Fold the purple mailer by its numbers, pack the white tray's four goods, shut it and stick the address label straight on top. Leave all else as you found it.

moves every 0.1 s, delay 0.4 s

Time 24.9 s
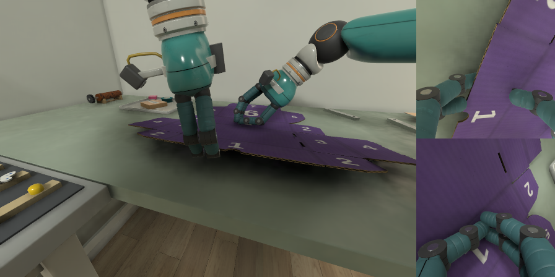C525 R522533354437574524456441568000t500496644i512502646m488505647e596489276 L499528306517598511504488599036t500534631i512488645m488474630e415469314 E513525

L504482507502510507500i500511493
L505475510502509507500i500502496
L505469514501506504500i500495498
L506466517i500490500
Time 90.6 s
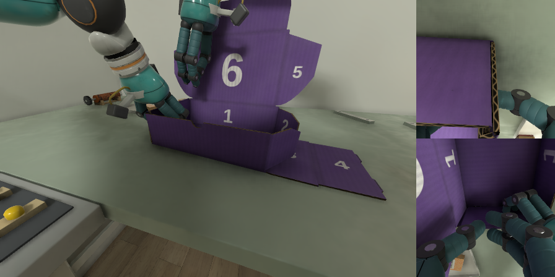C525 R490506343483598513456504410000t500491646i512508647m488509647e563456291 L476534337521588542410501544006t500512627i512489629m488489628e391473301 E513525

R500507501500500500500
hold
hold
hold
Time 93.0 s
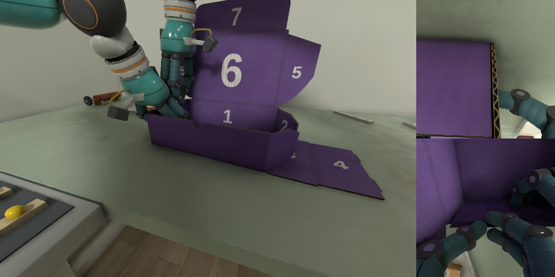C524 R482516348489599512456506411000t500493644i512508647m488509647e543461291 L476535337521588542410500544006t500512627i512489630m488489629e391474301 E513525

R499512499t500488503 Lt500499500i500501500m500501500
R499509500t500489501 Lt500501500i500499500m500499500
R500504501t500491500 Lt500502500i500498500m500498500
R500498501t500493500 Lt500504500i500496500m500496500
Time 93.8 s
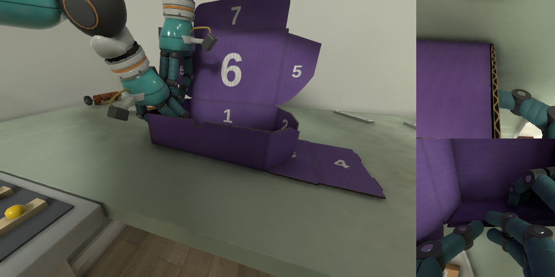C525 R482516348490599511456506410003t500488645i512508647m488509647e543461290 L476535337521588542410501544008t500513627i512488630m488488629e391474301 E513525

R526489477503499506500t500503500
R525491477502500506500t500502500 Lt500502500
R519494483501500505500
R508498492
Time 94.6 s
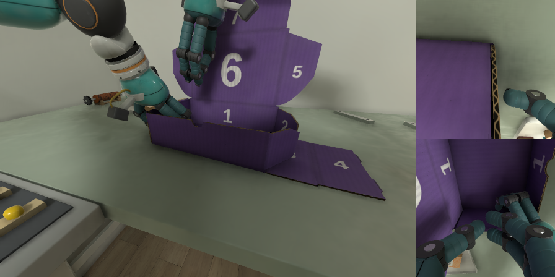C525 R494504336478596517456505411001t500491646i512508647m488509647e571456289 L476535337521588542410501544036t500527630i512475631m488475630e391474301 E513525

R502500499t500484502i500519502m500519502 L501499500
R511500494501500501500t500455500i500545500m500544500 L500491500
R522501487503500501500i500541499m500541499 L500480500
R528500483503500502500 L500468500
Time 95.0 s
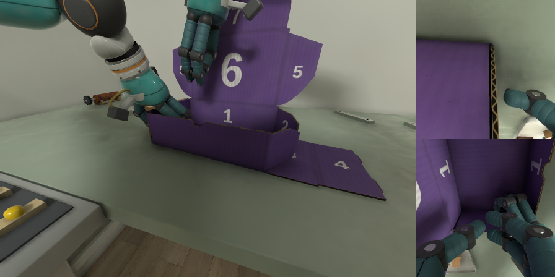C525 R494504336478596516456505410000t500491646i512508647m488509647e571456289 L476535337521588542410500544036t500527630i512474631m488475630e391474301 E513525

R529500482503499502500e538499486 L501461500500501501500
R529501483503499502500 L501464498498505502500
R528501483502500502500 L502471496497510504500
R528501482502500502500 L504481496496514505500
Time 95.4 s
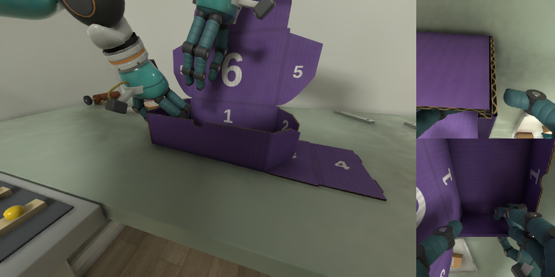C525 R499504333477596518456507411069t500456647i512542649m488542648e578456287 L476531337521588542410501544036t500527630i512474631m488475630e391471301 E513525

R529501482503500502500 L505488496496516506500
R529501484502500502500 L505491494495516506500
R528502485501499501500 L505492494495516506500
R527504486501499501500 L504492495496517506500
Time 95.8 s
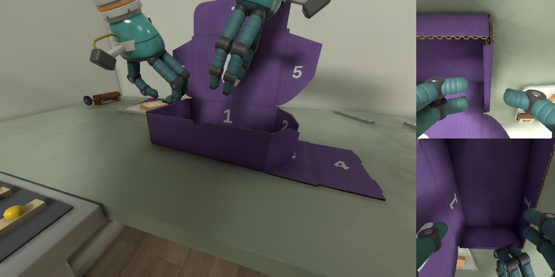C525 R512504325474594523456509411089t500446646i512553647m488553647e594457281 L476515336521590538414499551036t500527630i512474631m488475630e391463301 E513525

R526505487 L504492495496517506500
R525506488e521498478 L506492495495517506500
R524507489500500500500 L507494495496517506500
R523508490 L509498496497518504500
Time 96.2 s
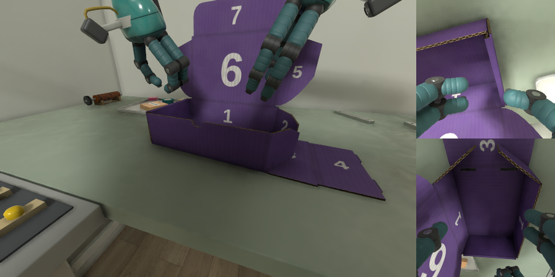C525 R524504318472592526456512411090t500446646i512553647m488553647e608458271 L478511334521594527429496570036t500527630i512474631m488475630e393461303 E513525

R522510491 L512502497498518502500e512501507
R516515495 L514504498498518501500e512502507
R510519498 L515504499498518500500e513504507
R504521501 L515505500498518500500e513506507
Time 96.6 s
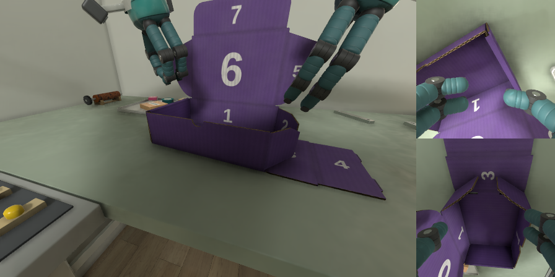C525 R536507312471592527456512411090t500446646i512553647m488553647e618458261 L481507331518597516451495587036t500527630i512474631m488475630e398459306 E513525

R500520502 L515506499498518500500e514506507
R498515502 L515506499498518500500
R500510502 L515504499498518500500
R500505501 L515505499498518500500
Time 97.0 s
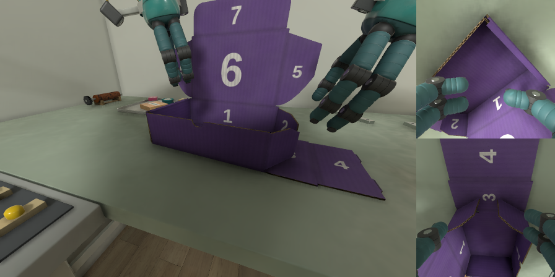C525 R543513310471592527456512411090t500446646i512553647m488553647e623460254 L487509330519598507477498597036t500527630i512474631m488475630e403461309 E513525

L515505499499518500500
L512504499499515500500
L509503499499512500500
L506502499499507500500
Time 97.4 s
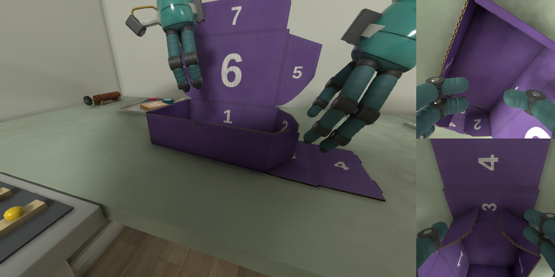C525 R543520311471592527456512411090t500446646i512553647m488553647e623464255 L493511329520598498505501600036t500527630i512474631m488475630e410464312 E513525

L504501500500504500500
hold
L500500500
hold
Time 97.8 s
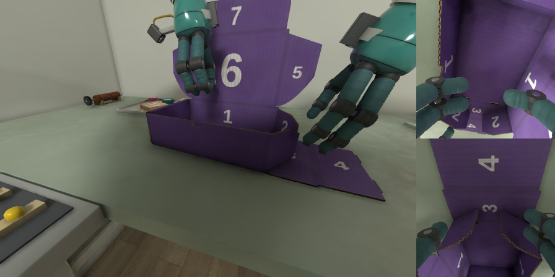C525 R543520311471592527456512411090t500446646i512553647m488553647e623464255 L499513329519598491528503596036t500527630i512474631m488475630e417466315 E513525

hold
hold
hold
L499500500
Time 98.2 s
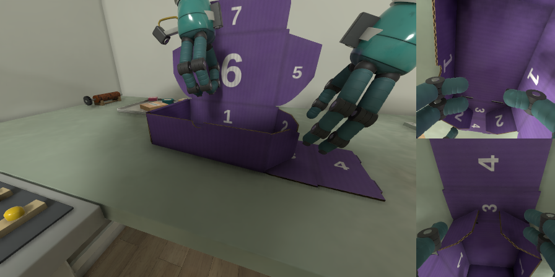C525 R543520311471592527456512411090t500446646i512553647m488553647e623464255 L500513328518598491531503595036t500527630i512474631m488475630e418466315 E513525

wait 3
Lt500490505i500509504m500509504
Lt500490508
Lt500488506i500509504m500509504
Lt500484502i500509503m500509503
Lt500483499i500509503m500509503
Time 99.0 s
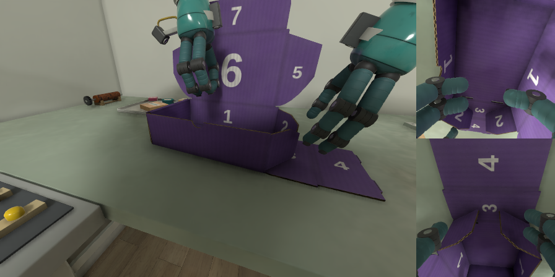C525 R543520311471592527456512411090t500446646i512553647m488553647e623464255 L500513328518598491531503595036t500527630i512474631m488475630e418466315 E513525

Li500509502m500509502
Lt500494500i500509502m500509502
Lt500498501i500509501m500509501
Lt500500502i500507502m500507502
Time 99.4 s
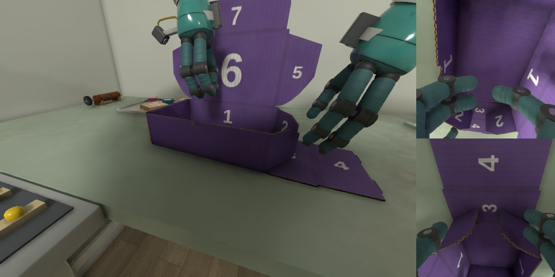C525 R543520311471592527456512411090t500446646i512553647m488553647e623464255 L500513328518598491531503595012t500513637i512484636m488484636e418466315 E513525

Lt500500502i500503503m500503503
Lt500501503i500500504m500500504
Lt500503504i500498504m500498504
L500501500t500504504i500497503m500497503
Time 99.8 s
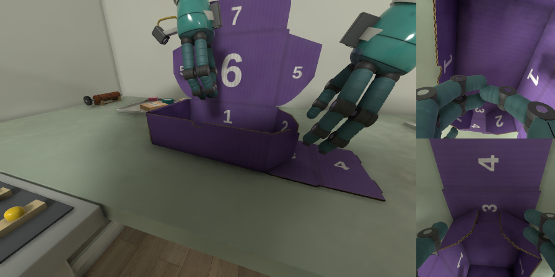C525 R543520311471592527456512411090t500446646i512553647m488553647e623464255 L500513328518598491531503595000t500503638i512494640m488494639e418466315 E513525

R498501501 L500508500i500498502m500498502
R496503502 L500517500t500502502
R494504503 L500527500
R493504504 L500532500
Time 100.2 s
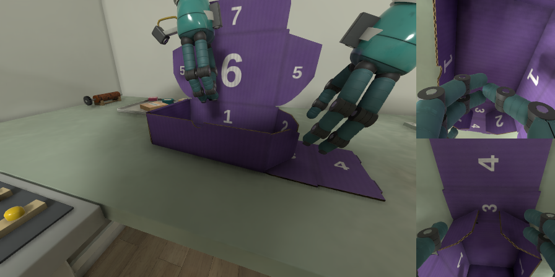C525 R543520311471592527456512411090t500446646i512553647m488553647e623464255 L500513328518598491531503595000t500506643i512493645m488493645e418466315 E513525

R493504504 L500532500e499512499
R494504504 L500528500
R496503503 L500521500
R497501501 L500515500
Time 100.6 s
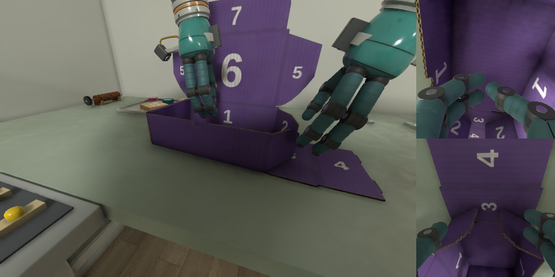C525 R541522312471592527456512411090t500446646i512553647m488553647e622465256 L500522328518598491531503595000t500509645i512492647m488492647e417470315 E513525

R498501500 L500510500
R498501501 L500507501
L500507501
Li500498503
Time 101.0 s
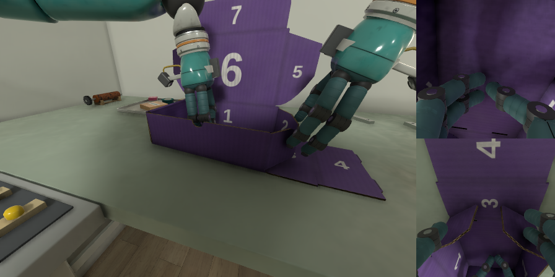C525 R539523313471592527456512411090t500446646i512553647m488553647e620466259 L500532328518598491531503595000t500509645i512492647m488492647e417475314 E513525

hold
Li500499503
R499500502 Li500499503
R493500505 Li500498503
R485501508 Li500497504
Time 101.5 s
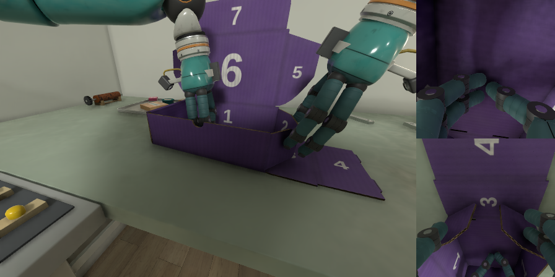C524 R538523313471592527456512411090t500446646i512553647m488553647e619467260 L500533328518598491531503595000t500509645i512493646m488492647e417476314 E513525

R479501511 L500508502i500496504
R477500512 Li500494504
R477500512 Li500493503
R477500512
R477500511 Li500492502
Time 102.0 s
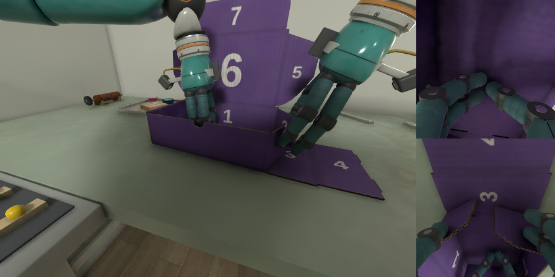C524 R535523315471592527456512411090t500446646i512553647m488553647e617467263 L500533328518598491531503595000t500509645i512493646m488492647e417476314 E513525

R480500510t500499499
R484500509m500502500 Li500493502
R489500506m500503500
R500501500 Li500494504
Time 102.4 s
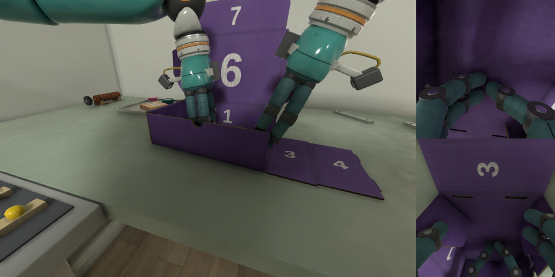C524 R525523320471592527456512411088t500447646i512553647m488552647e609469271 L500533329518598491531503595000t500509645i512492647m488492647e417476314 E513525

R511501495 Li500498504
R521501490t500498500m500503499e518495486 Lt500501500i500501503
R527500487m500504499e524493480 Li500503502
R534498485 Li500502503
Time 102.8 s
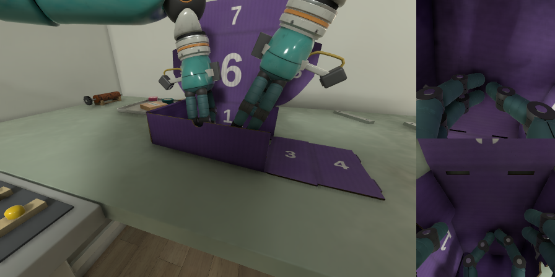C525 R518523323471592527456512411089t500446645i512553647m488552647e603470276 L500533329518598491531503595001t500509645i512491645m488492647e417476314 E513525

R537497483500501500500 Li500501503
R534495483497505500500t500500501m500501500 Lt500499500i500499503
R528493485493509500500t500501500m500499500 Li500497502
R519493489491512500500t500501500 Li500495501
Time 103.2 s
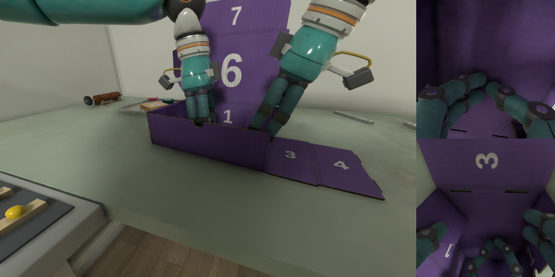C524 R526523319471592527456512411090t500446645i512553647m488553647e610469270 L500534328518598491531503595000t500509645i512493646m488492647e417476314 E513525

R513494491490514500500t500501500 Li500493500
R510494492490515500500m500499500 Li500493500
R509494492490515500500 Li500493502
R508494493491513500500 Lt500501501i500494504
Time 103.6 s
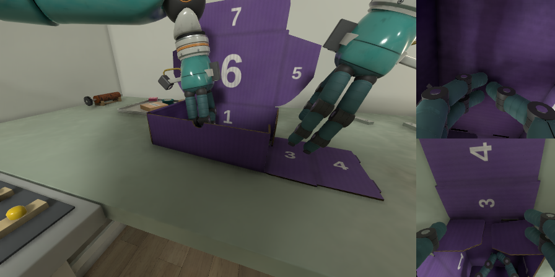C524 R541521311473593525450508414092t500445645i512553647m488555646e621465258 L500533328518598491531503595000t500509645i512494647m488492647e417476314 E513525

R507495494493511500500 Lt500503501i500498503
R505497496495508500500 Lt500504502i500503503
R503499498497504500500 Lt500505502i500506502
Lt500505501i500507501
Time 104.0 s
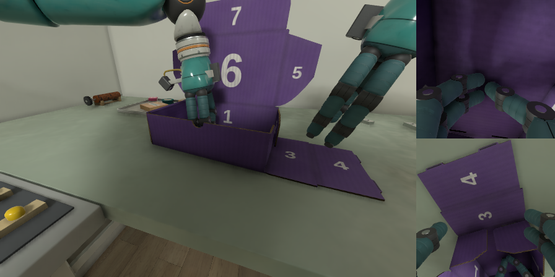C525 R546518306477596517432496427090t500446645i512553647m488554646e622462256 L500534329518598491531503595000t500508645i512490645m488492647e417476314 E513525

R501500501499501500500 Li500504502
hold
hold
Lt500496499i500493500
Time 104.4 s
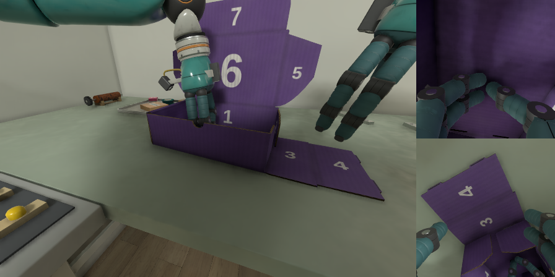C524 R548517304478597512423491436090t500446645i512553647m488554646e622461255 L500534328518598491531503595000t500510646i512493646m488492647e417476314 E513525

Li500490499
R500501502 Lt500496499
Lt500496499i500489501
R500501501 L499506498499500500500t500497501i500491504
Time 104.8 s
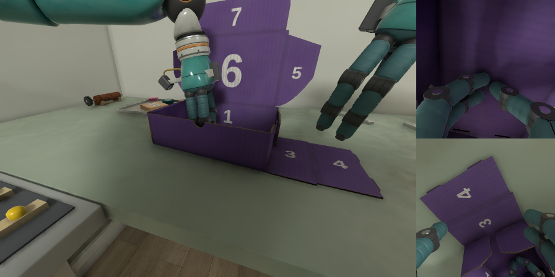C524 R548516304478597511423490437090t500446645i512553647m488554646e622461255 L500534328518598491531503595003t500513646i512496647m488492647e417476314 E513525

Lt500499501i500497504
Lt500501502i500506502
Lt500502502i500510501
R500501500500501500500t500508500i500492500m500491500 Lt500503501i500510501
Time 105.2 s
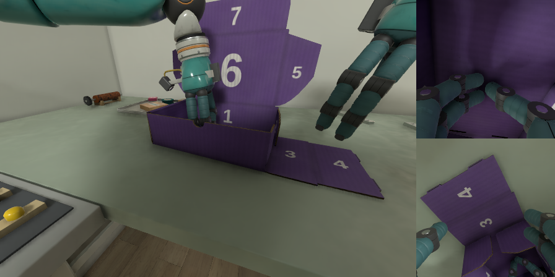C525 R548516304478597511423490437090t500446645i512553647m488554646e622461255 L500534329519598492531502595000t500508645i512489644m488492647e417476314 E513525

R501501500499504500500t500512497i500488496m500487496 L499508500
R503502501498508500500t500510496i500488494m500487493
R505502502497512500500t500506495i500487486m500487486e502496498 Lt500497497i500493500
R505503502497515500500t500505493i500495493m500495493 Lt500495495i500490499
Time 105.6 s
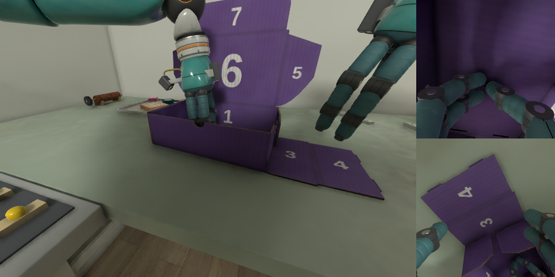C525 R548517304478597511423490437090t500446645i512553647m488554646e622461255 L500534329519598491531503595000t500509647i512492646m488492647e417476314 E513525

R505502501497516500500t500506492i500497493m500496493 Lt500494495
R505502500497517499500i500499496m500499497 Lt500497497i500488502
R505502500496517499500i500498497 Lt500501502i500488506
R505503501496517500500t500502497 Lt500503503i500495504
